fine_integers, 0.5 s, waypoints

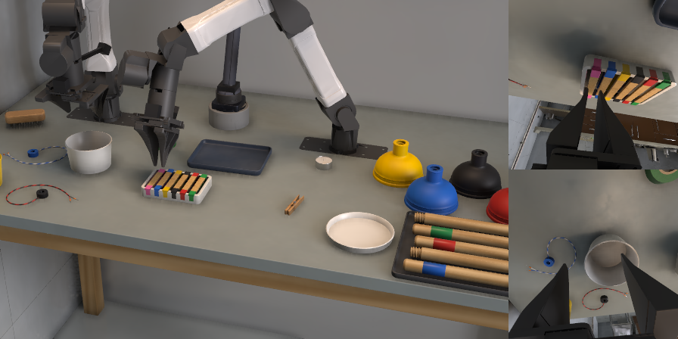R 267 -250 115, -5 -1 -100, 1 100 -1, 75. L 337 -45 53, 50 0 -87, -1 100 -1, 15. Camera 1811 597 890, -85 -25 -47, -28 96 0
26655,-24961,11479,-148,-30942,169,7500,33693,-4466,5252,-118,26171,-46,1503

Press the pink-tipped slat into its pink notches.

26645,-24954,11477,-145,-30922,173,7500,33632,-4702,4737,-101,26213,22,1446
